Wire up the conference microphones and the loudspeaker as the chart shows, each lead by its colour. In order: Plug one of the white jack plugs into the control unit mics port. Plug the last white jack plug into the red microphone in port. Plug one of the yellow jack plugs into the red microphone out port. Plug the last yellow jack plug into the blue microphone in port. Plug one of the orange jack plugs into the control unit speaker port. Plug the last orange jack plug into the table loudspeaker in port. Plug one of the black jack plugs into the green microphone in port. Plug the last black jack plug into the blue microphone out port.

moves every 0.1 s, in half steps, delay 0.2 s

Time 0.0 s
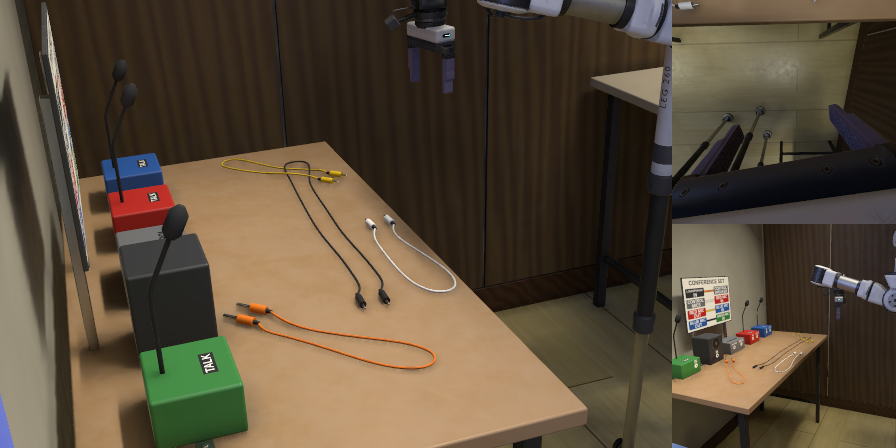C524 R544622705500600500451500587110e567557618

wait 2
R503502503503498497500
R510504509508496492500e500504492
R515506512516494487500e500506485
R522506518521490483500e502506478
R527504523526486478500e501512473
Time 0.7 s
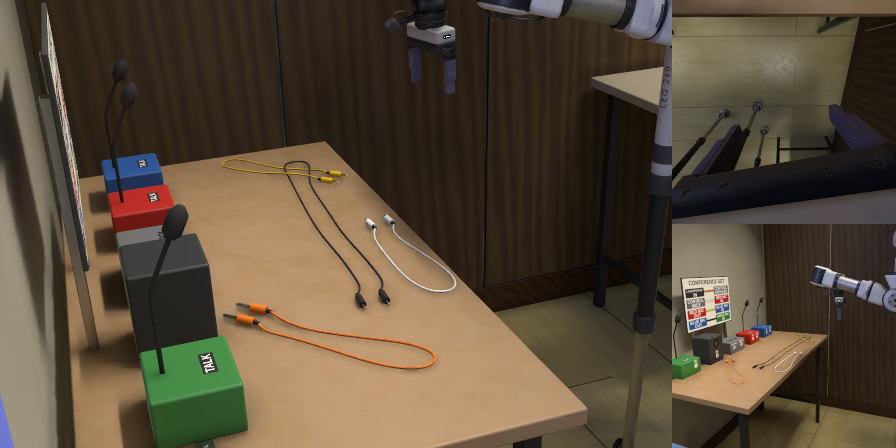C524 R545623707504600505449498586110e567558618

R529500530531482475500e502516469
R528492534537478470500e503518464
R525482539540472465500e504520460
R518468542545466460500e506524454
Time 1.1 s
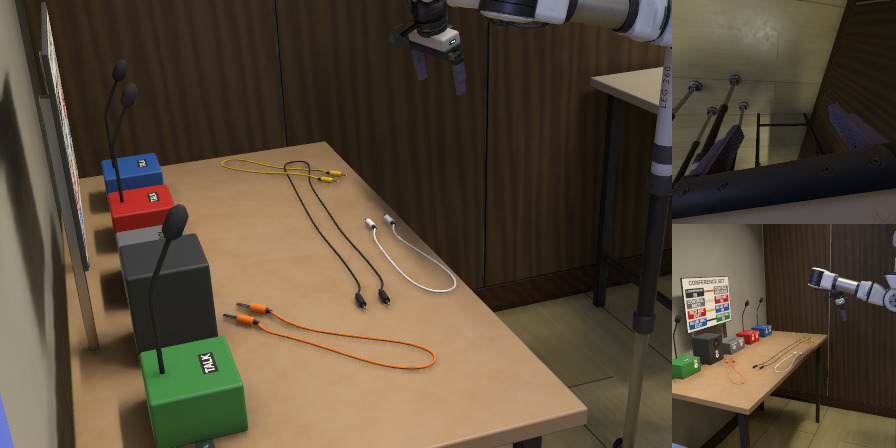C524 R551623712519595526438490578110e568560612

R506454543550460459500e507530450
R488442538551452455500e510534445
R465428530552444451500e515530442
R440422518554438450500e520530437
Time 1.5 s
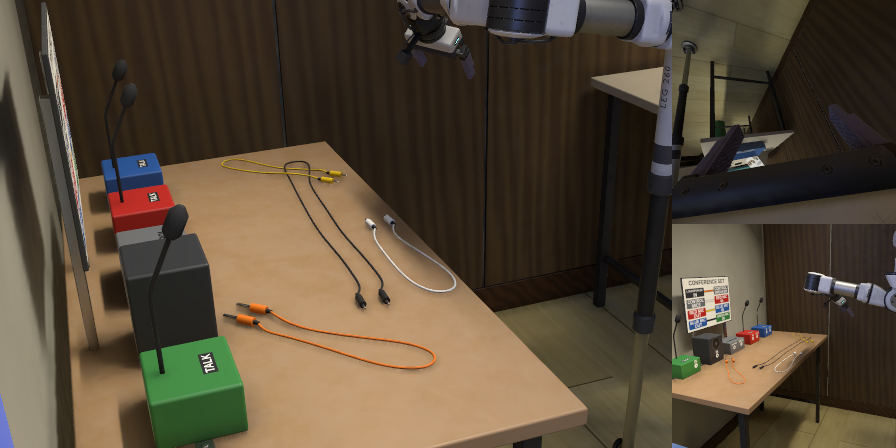C524 R553615721531572562417488554110e569565603

R414420499553430447500e523538436
R389426474550426442500e527538433
R369438448548420440500e531538434
R356460418542416439500e535540435
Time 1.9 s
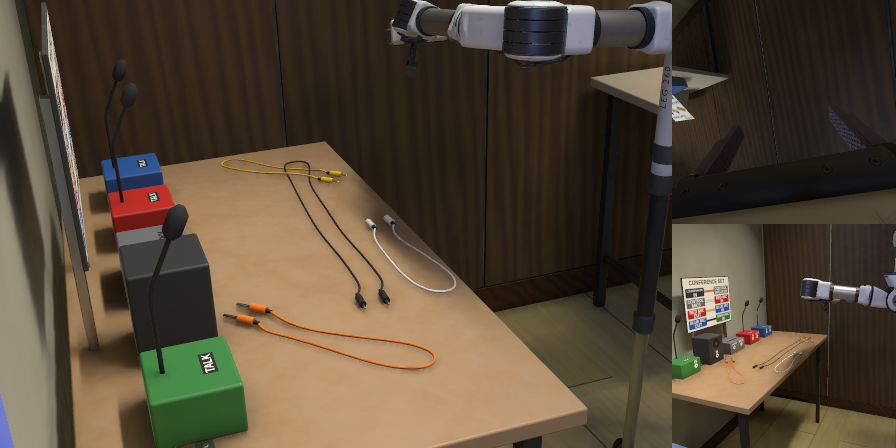C524 R539599723512532594401512509110e573571590

R351486388540416434500
R358516363534416430500
R373550344528416429500
R398578332525418426500e547542446
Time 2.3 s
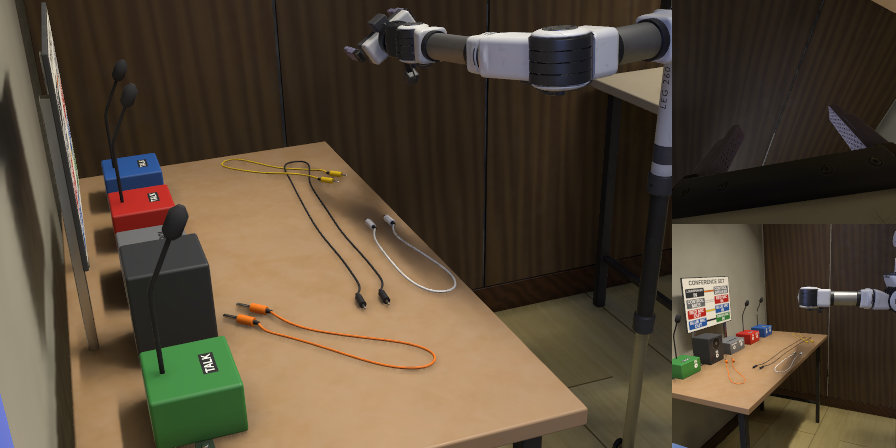C524 R508592703461508592428560465110e580579577

R433604326522422423500e551552447
R470628327516428420500e554548450
R496616346513434423500e545532462
R503586375511442431500e526518480
